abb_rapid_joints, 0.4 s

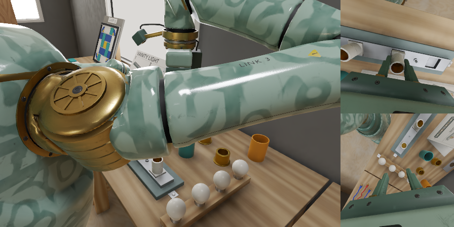R joints 127 67 -88 137 -106 125 -80, 318 -256 1090, 1 0 -100, 94 33 1, 48. L joints 80 14 -82 91 109 -114 81, 473 16 864, 0 0 -100, 52 85 0, 34. Torso joints 286. Base. Camera -101 -407 1298, 82 33 -48, 38 -92 2
T_ROB_R: MoveAbsJ [127.1,67.2,-87.8,137.5,-106.1,124.6,-79.8], vmax, fine, tool0;
T_ROB_R: g_MoveTo 48.2;
T_ROB_L: MoveAbsJ [80.3,13.8,-82.3,91.0,108.9,-114.0,81.4], vmax, fine, tool0;
T_ROB_L: g_MoveTo 33.6;
Set_torso [285.7];
Set_base [0.0,0.0,0.0];

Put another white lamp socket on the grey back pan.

T_ROB_L: MoveAbsJ [78.9,13.7,-82.5,90.3,107.0,-112.9,80.2], vmax, fine, tool0;
T_ROB_L: g_MoveTo 23.3;
Set_base [0.1,0.1,0.0];
